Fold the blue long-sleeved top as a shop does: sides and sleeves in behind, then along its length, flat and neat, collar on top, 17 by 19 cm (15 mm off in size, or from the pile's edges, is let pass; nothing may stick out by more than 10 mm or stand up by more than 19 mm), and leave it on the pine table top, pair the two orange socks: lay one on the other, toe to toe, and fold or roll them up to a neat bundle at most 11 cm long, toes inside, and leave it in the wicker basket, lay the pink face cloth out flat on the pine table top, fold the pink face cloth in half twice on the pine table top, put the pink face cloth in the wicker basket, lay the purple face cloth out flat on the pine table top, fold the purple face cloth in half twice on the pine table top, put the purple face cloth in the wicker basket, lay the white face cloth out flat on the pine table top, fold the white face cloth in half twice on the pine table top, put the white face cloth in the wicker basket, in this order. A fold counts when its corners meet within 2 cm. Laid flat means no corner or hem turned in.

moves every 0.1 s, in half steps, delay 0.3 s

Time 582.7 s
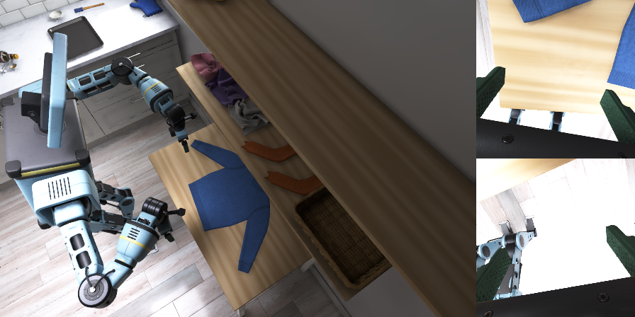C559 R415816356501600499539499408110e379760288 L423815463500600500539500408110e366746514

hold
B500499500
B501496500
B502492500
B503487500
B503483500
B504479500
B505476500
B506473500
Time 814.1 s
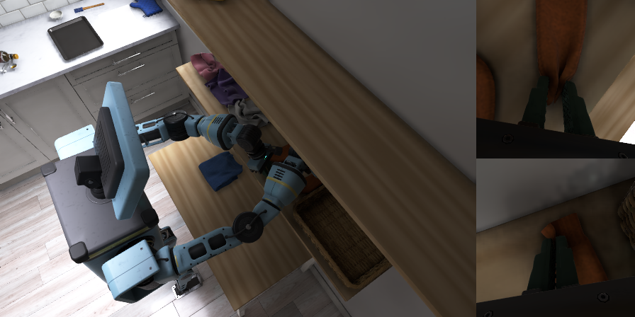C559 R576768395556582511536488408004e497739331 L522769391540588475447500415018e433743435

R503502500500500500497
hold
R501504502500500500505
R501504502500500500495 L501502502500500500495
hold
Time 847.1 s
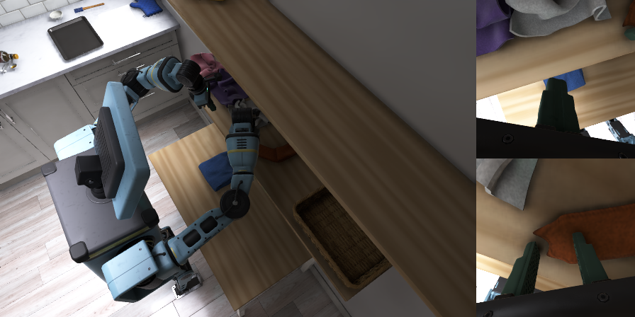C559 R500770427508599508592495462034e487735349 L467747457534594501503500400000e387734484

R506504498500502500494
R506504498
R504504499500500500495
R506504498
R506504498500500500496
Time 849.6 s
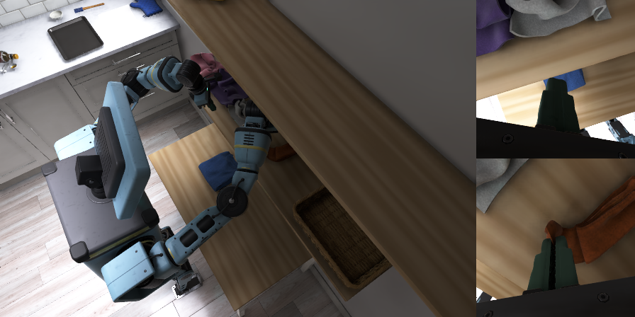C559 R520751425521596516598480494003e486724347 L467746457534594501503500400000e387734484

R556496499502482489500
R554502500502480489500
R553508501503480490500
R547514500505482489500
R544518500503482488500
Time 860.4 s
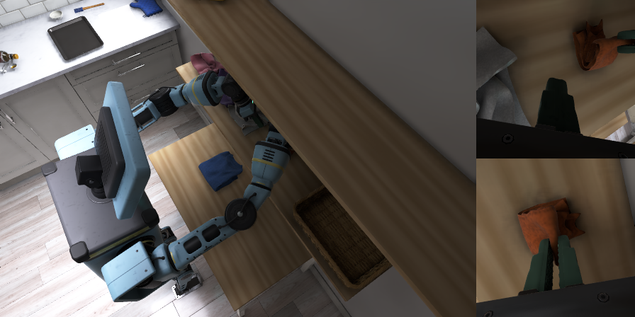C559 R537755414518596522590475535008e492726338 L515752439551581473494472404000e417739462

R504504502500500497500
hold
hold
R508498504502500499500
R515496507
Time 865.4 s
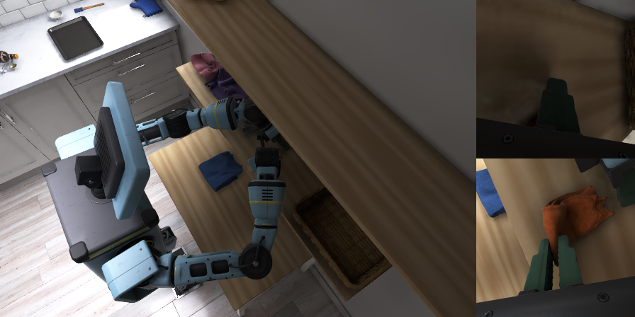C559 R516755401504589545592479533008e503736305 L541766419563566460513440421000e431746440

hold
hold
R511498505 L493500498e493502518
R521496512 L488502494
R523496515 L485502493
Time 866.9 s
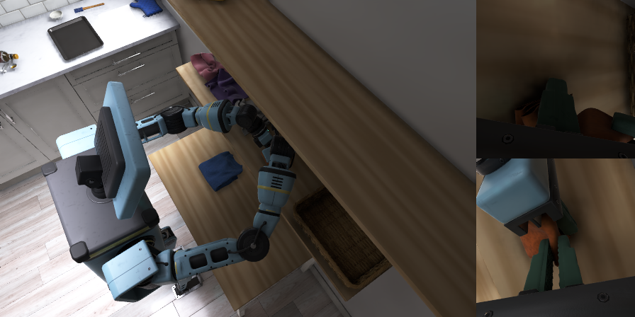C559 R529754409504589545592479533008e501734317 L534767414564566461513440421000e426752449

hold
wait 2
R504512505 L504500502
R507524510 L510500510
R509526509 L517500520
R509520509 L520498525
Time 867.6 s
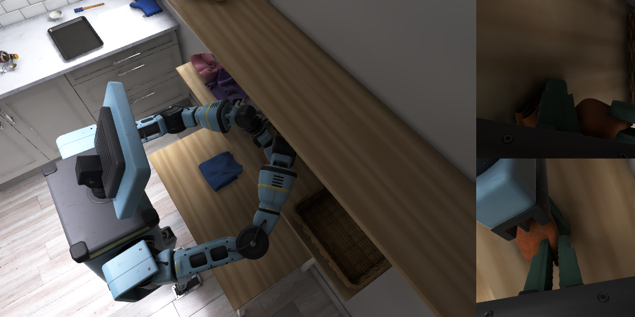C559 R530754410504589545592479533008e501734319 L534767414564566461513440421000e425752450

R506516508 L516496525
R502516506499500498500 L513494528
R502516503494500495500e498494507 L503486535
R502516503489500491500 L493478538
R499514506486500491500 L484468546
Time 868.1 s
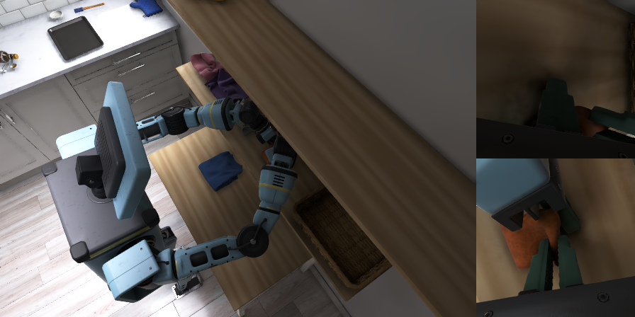C559 R531760412504589545592479533008e501737321 L538767419564566460513440421000e428750447

R498514507484500492500 L478464548
R500508503 L485474531
hold
hold
R502502499
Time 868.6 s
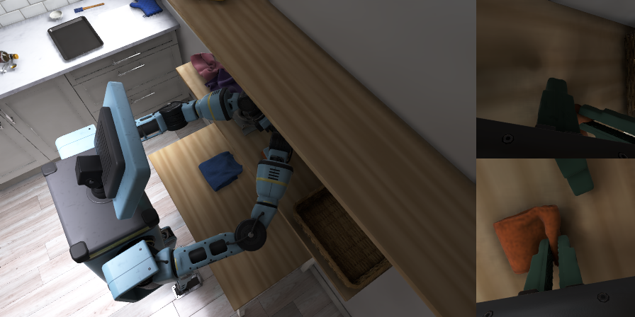C559 R532764413510593537591477535008e499735325 L536762429564566461513440421000e426746450

hold
hold
L498500501
R498502501
hold
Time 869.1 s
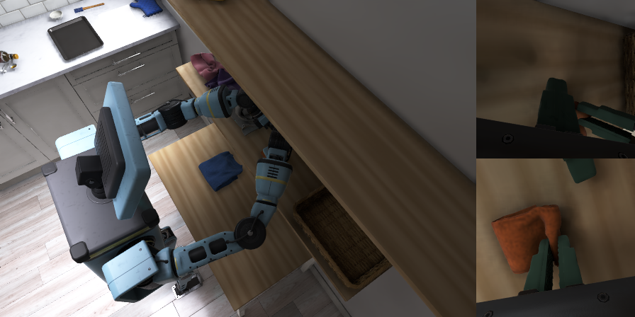C559 R532764413511593534590476536008e499735325 L535759431564566460513440421000e425746451

hold
hold
hold
R501498502 L484492509506504501500
R504496502500500500514 L470486517514508502500
R505494504 L464484522517510503500
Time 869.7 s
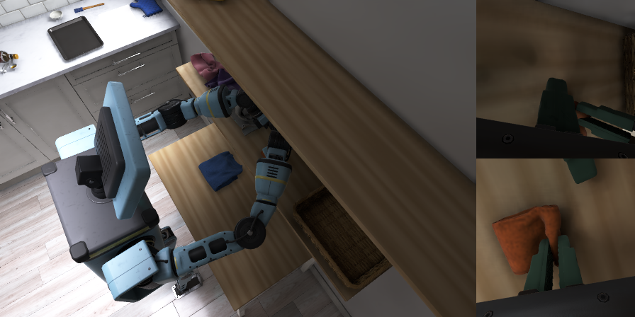C559 R531764413511593534590476536008e499735325 L534759431564566460513440421000e425746451

R506494505 L464486519515510504500e482482526
R513494508 L464486519516510505500
R517494510 L463484517516512505500
R518494511 L463488517515512507500
R518490511500500497500 L465488516515512507500
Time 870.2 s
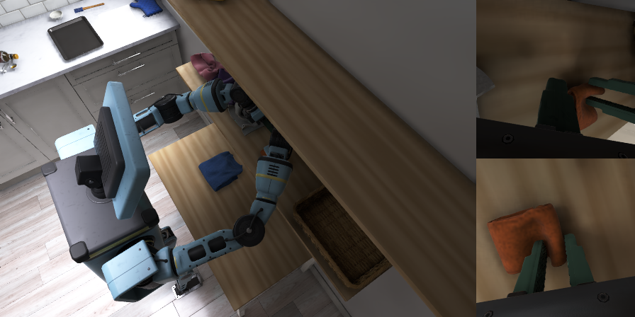C559 R533763414511593534590476536022e498734327 L526756436559572465508451413000e421744457

R519474509502500493500 L466486515515512507500
R512462503504500492500 L468490511513512508500
R499460491495500494500 L470492510512512506500
R485464479483500497500 L471494508511512505500
R466466470479500498500 L471494508511512502500
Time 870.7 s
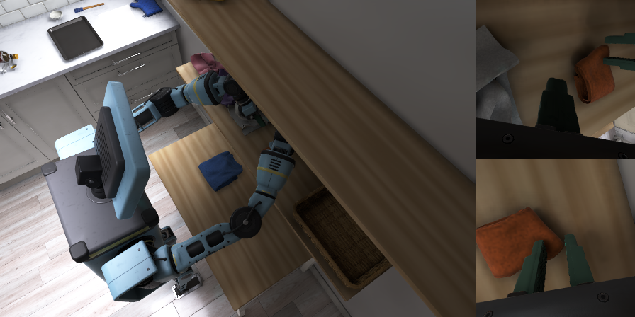C559 R538759417513593535590474536022e496731333 L516752440551580469500465406000e417739462

R454470464480500500500 L473494507511512502500
R470482472487500499500 L484496505507508502500
R490494490496500501500
hold
R501502502
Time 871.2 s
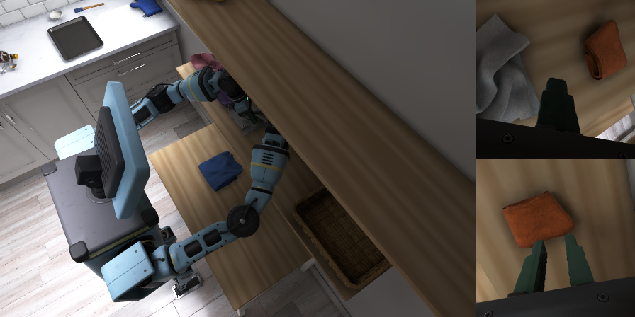C559 R530749410516596522589477539022e495725332 L509750442546585473490475404000e414737465

hold
hold
R499498498 L500498497
R500498497 L500500497
hold
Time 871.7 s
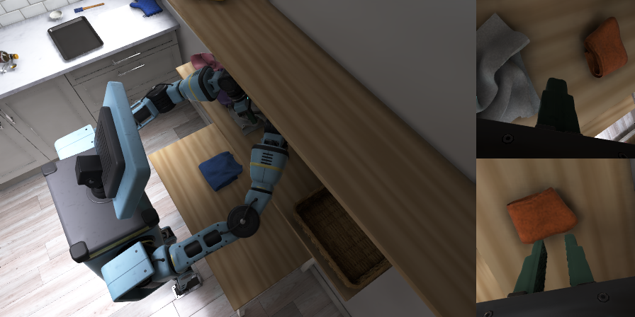C559 R530749410515596522589477540022e495724331 L509750442545585473490475404000e414737465

hold
hold
R498500501500516503507 L469494515503496500510
R498502501502530506514e497492502 L438490528506492501509
R495500504505534506500 L428488533507492502500
R495500504505536506508 L431490531508492504503
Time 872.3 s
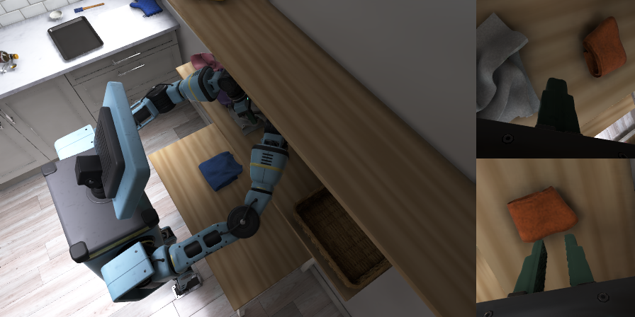C559 R530749409515596522589477540022e495724331 L509750442545585473490475404000e414737465

R500502503503536508500 L440492526508490504500
R500504503503536508507 L444492526507490502503e454492531
R497502502503534508500 L447492526507492502500
R495502504503534508507 L448490523507492502504
R495504504503534508500 L454492521508492504500
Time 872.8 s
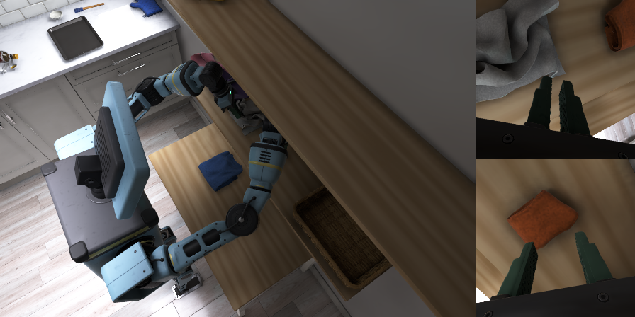C559 R529749410516597520598482512045e494723332 L493747449546587482497481402011e401738476

R495504504504534505508 L458494521508492504503
R497504502505536506500 L464494519507490502500
R497506502503536508507 L467494516507490502504
R495506504503534508500 L472496513510492503500
R494506505503534508508 L477498512510492503503
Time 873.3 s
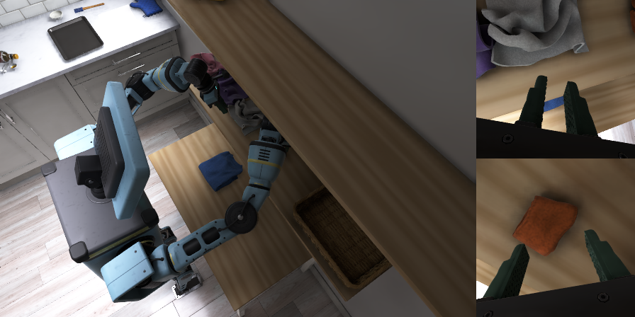C559 R528750411516597518596489475066e493723334 L478745456545589493507489401021e390736482

R495508504503536508500 L483496510507490502500
R495508504502536506505e498496504 L488496507507490502500
R494510505504534505500 L494498505507494502500
R494512505502534503504 L497500502504496502500
R492520503501534502500 L498500501
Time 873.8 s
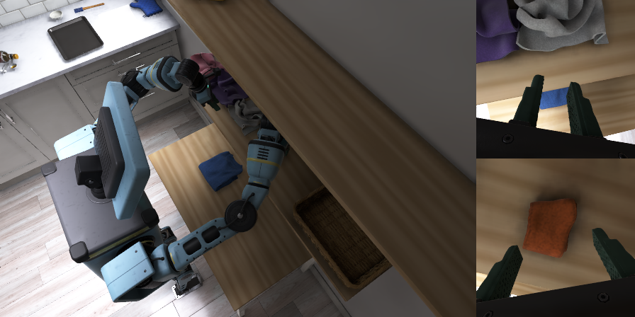C559 R527752412514598516582497443081e493725336 L470744460543590504516496401028e386735484

R492532503500534500500 L500500500500498500503
R496536501500528500500
R497534500500518500500
R500534500500508500500 L500500500
R500536500
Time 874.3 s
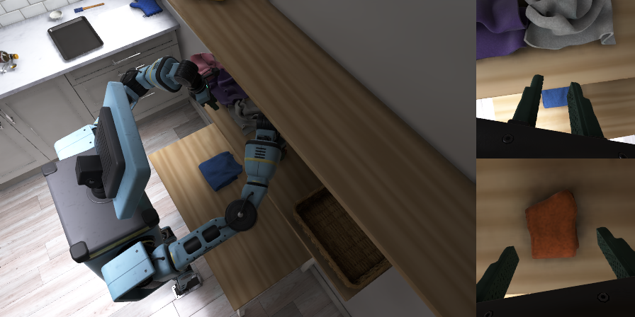C559 R525757413517598512559500420090e493726336 L469744460542591508520500402031e386734484

R498536501
R500534500
R500520500
hold
hold
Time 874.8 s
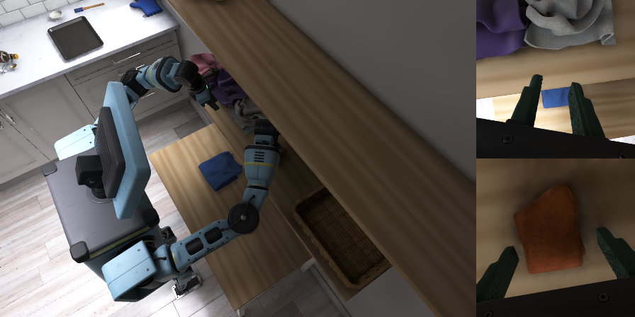C559 R525767413518598511552500415090e495732335 L469744460542591508520500402031e386734484

hold
hold
hold
R502502499 L503502500
hold
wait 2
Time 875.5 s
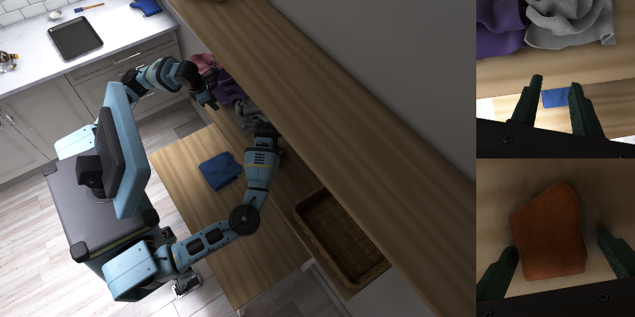C559 R525769413518598511553500415090e495733335 L469744460542591508520500402031e386734484

R500500500500500500491
hold
hold
hold
R501500502500500500490
hold
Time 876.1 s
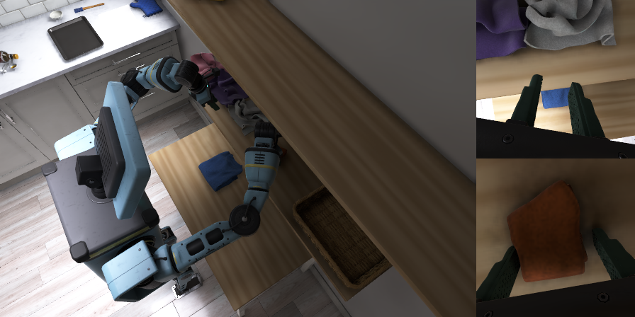C559 R525769413518598511553500415081e495733335 L470744461542591508520500402031e386734484

R498500501
R498500501500500500489
hold
R500500500500500500490
hold
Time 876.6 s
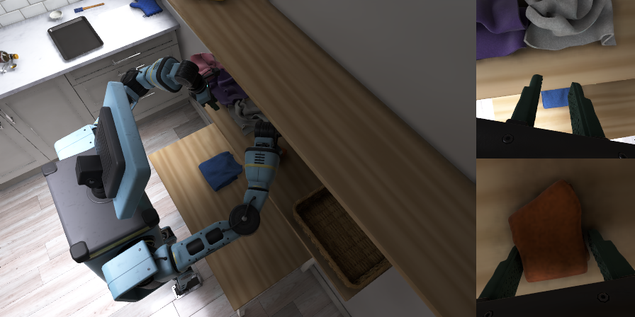C559 R525770413518598511553500415065e495733335 L470744461542591508520500402031e386734484

hold
hold
R500500500500500500490
hold
hold
hold
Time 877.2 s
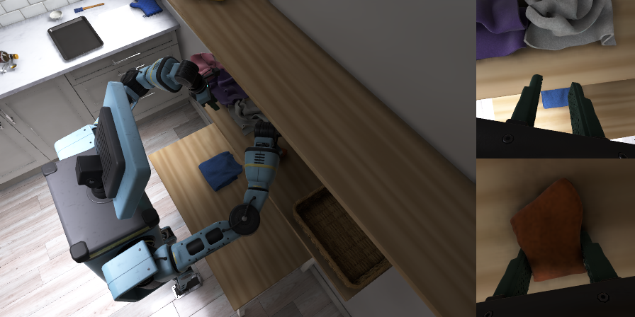C559 R525770413518598511553500415050e495733335 L470744460542591508520500402031e386734484

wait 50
R502488499
R500476497
R502470496e496478501
R502474496
R502482499
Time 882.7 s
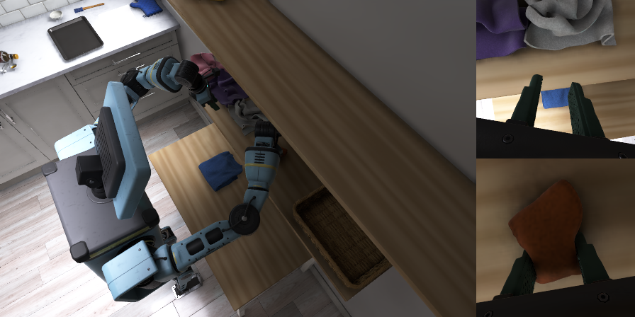C559 R525768413518598511553500415040e495733335 L470744461542591508520500402031e386734484

hold
hold
hold
hold
R500478493505500494500 L500500500500508500500
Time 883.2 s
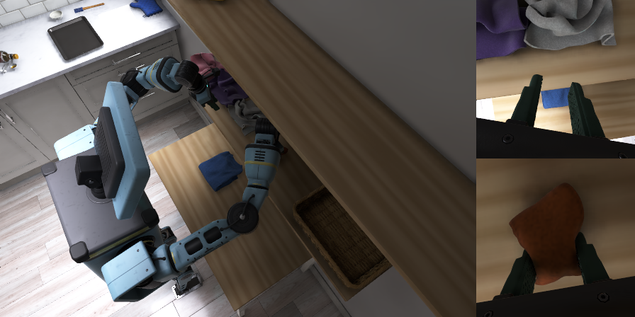C559 R525763412518598511553500415040e494729335 L470744461542591508520499402031e386734484

R499456486509500486500 L500500500500514500500
R502446479510500483500 L497500500500516500500
R507450475510500483500 L497500500500516500500
R510452470511500485500 L501500502500514500500
R513450463509500486500 L501500502500514500500
R517450453509500486500e509478441 L500500500500514500500
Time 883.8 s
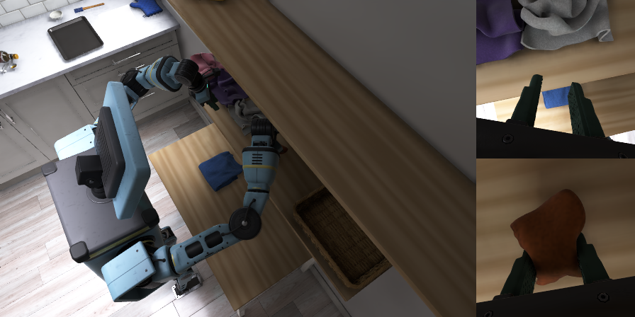C559 R526755410526595516553500415040e496726329 L470744460542591505512500401031e385734484

R522450445508502484500 L500500500500514500500
R527454438508500484500 L500500500500514500500
R533460436509500486500 L500500500500514500500
R539472435509500489500 L500500500500512500500
R542482435506500491500 L502500499500508500500
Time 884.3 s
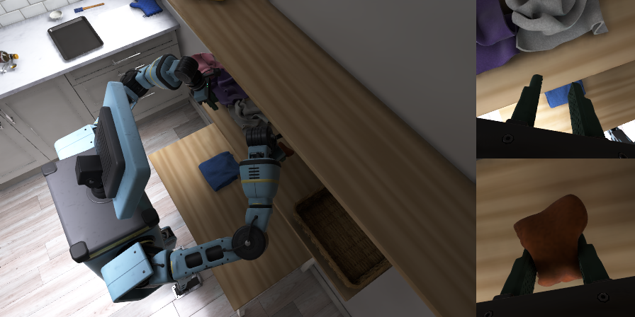C559 R530742398540588525552500415040e499722314 L470744461543590499498500400031e385735485

R542490432e500504438
R545492430500500497500 Le497494500
R547494429
R547492426
R547500429500500500500
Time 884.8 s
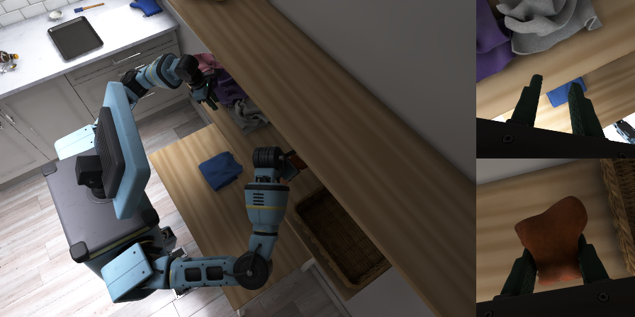C559 R540735380548582530553500415040e500723295 L470744461542590495489500401031e385736485

R549500435 L500502500
R551504438
R555508443498502501500
R559512449
R559516459498500504500
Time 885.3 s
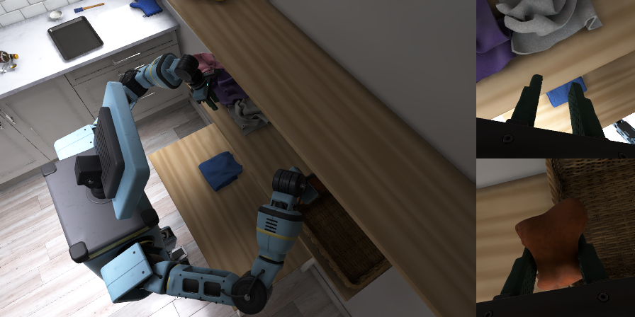C559 R553733360549581531553500415040e499726282 L470744461542590495489500401031e384735485

R550520476496500505500
R537522490495500506500
R530530498493500510500
R527538503491500514500
R526546506489502515500e507494547
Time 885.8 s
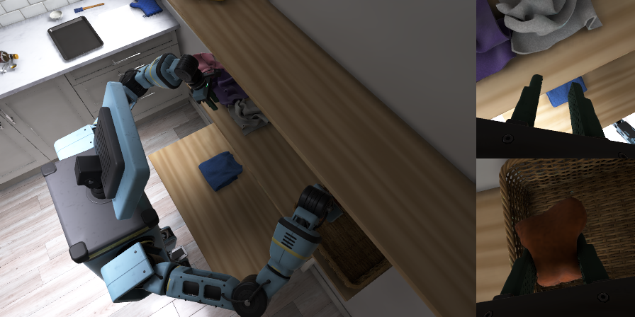C559 R569737348546584529553500415040e499728280 L470744460542590495489500401031e384735485

R523546508491502514500
R515528507
R504508502498500501500
hold
hold
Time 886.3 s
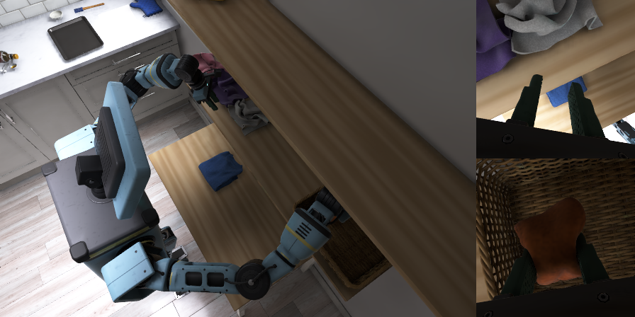C559 R576747349536590522552500415040e501727292 L470744461542590495489500401031e384736485

hold
hold
hold
hold
hold
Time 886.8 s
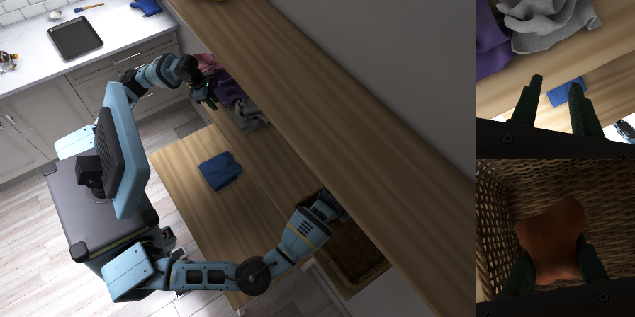C559 R577749349535591521552500415040e501728293 L470744460542590495489500401031e384736485

hold
hold
R500500500487464492500
R500500500474430484500
R500500500470420482500
R500500500469418481500
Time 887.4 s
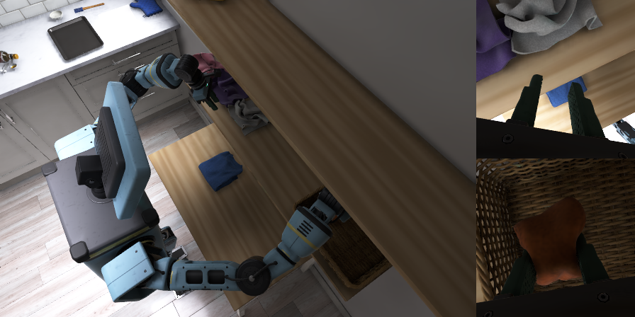C559 R577749349535591521552500415040e501728293 L470744461542590495489500401031e384736485

R500500500469416481500
R500500500469418481500e498494497
R500500500470418480500
R500498500470418480500
R500500500469418481500
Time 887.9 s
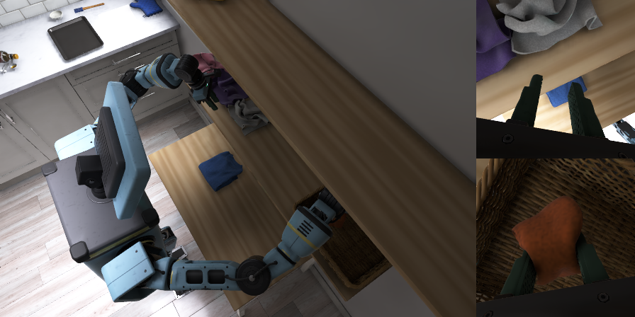C559 R577749349534592521593471476040e502728294 L470744461542590495489500401031e384736485

R500500500469416481500
R500500500469418481500
R500500500469418481500e497492500
R501500502469418481500
R500498500470418480500
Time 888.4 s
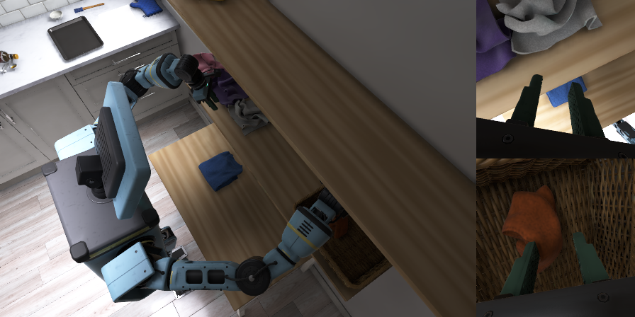C559 R577749349534591521577460549040e501727293 L470744460542590495489500401031e384736485

R500504500469418481500
R502500499473424483500
R500498500483452490500
hold
R498500501499498498500
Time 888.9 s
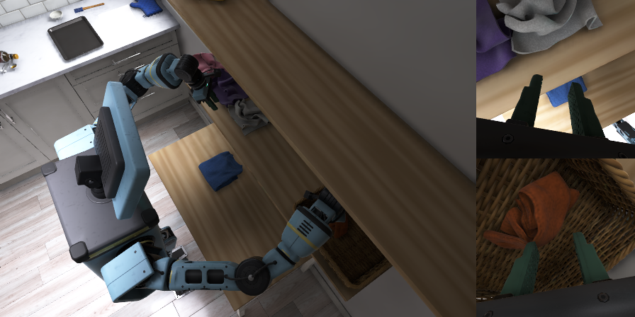C559 R577749349535591521502477597040e501727293 L470744461542590495489500401031e384736485

hold
hold
R502498496505516504507
R502496493509530509514
R502496493510534510500
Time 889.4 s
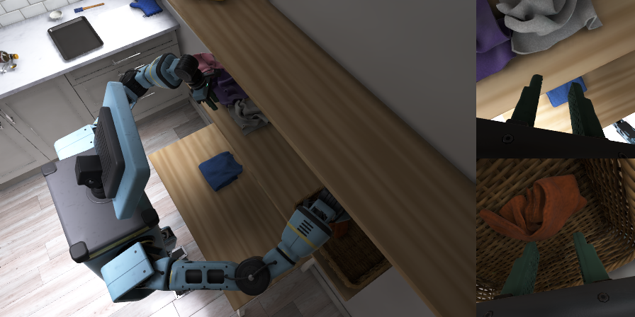C559 R577749349534591521480485597040e501727293 L470744461542590495489500401031e384736485

R502496493509534509507e499490506
R502496493509534509500
R502496493510534510507
R502496493510534510500
R502496493509534509508
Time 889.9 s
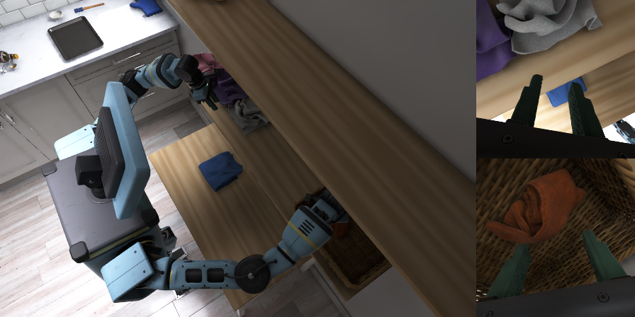C559 R577748348533592519505478597062e501725294 L470744461542590495489500401031e384736485

R502496493510534507500
R502496493510534507507
R501498492510534510500
R502496493510534510507
R504496495509534509500
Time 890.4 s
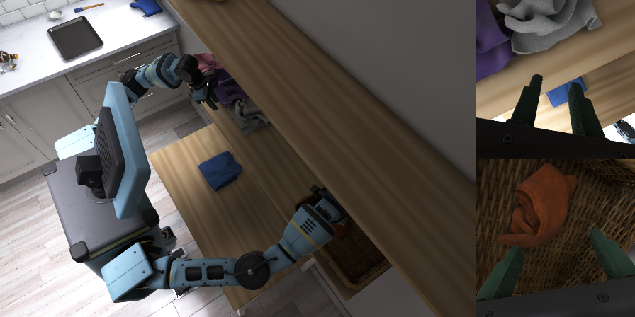C559 R578747346531593518539470587076e501724296 L470744461542590495489500401031e384736485

R502496493509534509507
R501496492509534509500
R502496493510534510508
R501496494510534510500
R502498496509532509500
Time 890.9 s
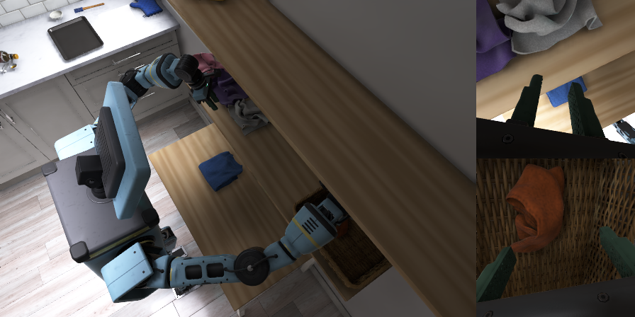C559 R579746344529594516567468567097e501723299 L470744461542590495489500401031e384736485

R502498496505520504500
hold
hold
hold
R494500499502514503500e498494494
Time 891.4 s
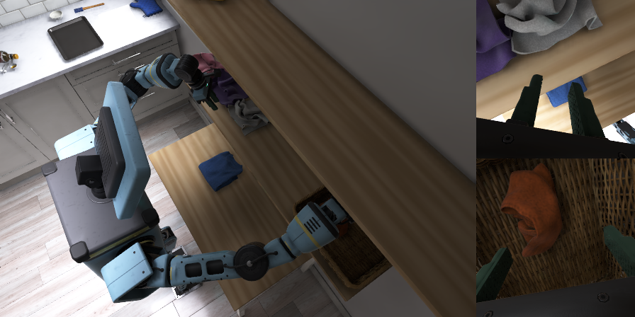C559 R579745342526595516585469542105e501722302 L470744461542590495489500401031e384736485

R489498498506528505500
R486496495508534507500
R486500495508534507500
R489498498508532507500
R489498498508532507500
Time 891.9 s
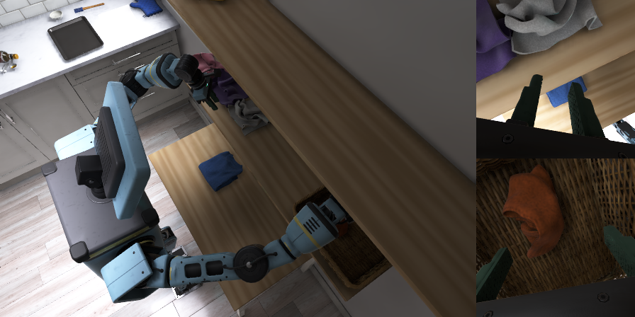C559 R578745342526595516590470532105e500722300 L470744461543590495489500401031e384735485

R488496497508534507500
R486498495508534507500
R488498497508534507500
R488498497508532507500
R486498498508532507500
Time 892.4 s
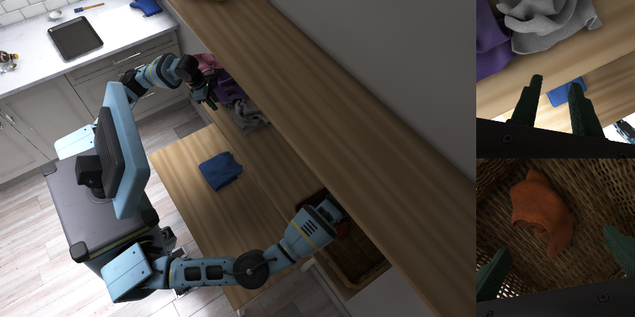C559 R574744341525596514597475499105e500723296 L470744461542590495489500401031e384736485

R486498498506532505500
R488498497506534505500e498494487
R488498497508534507500
R488496497508532507500
R488496497508532507500
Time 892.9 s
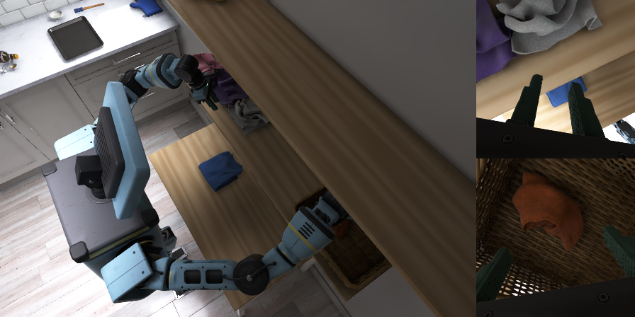C559 R571744340524596513593481467105e500723293 L470744461542590495489500401031e384736485

R486498498508534507500
R486498498508534507500
R488498497508534507500
R488498497508534507500
R486498498508532507500
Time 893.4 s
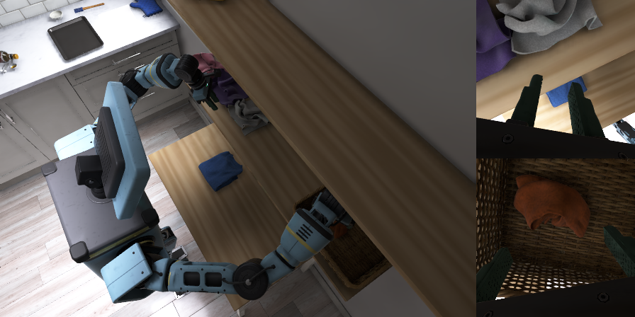C559 R567743340522597512578490438105e500723290 L470744461542590495489500401031e384736485

R489496498506530505500
R494498499504518502500
R497500500503506500500
hold
hold
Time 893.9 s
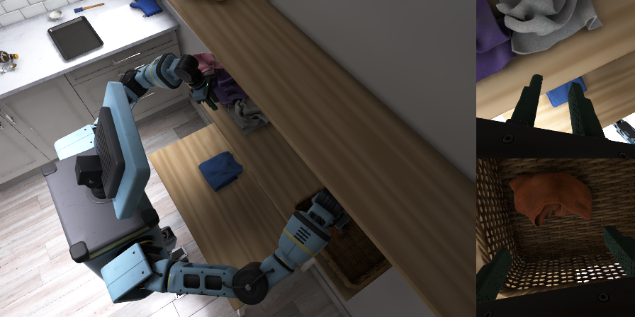C559 R564742339520597512555499416105e500724288 L470744461542590495489500401031e384736485

R507502510498486501491
R513504518498472501483
R514508522500468500500
R513510521500468500489
R511510519498468501500
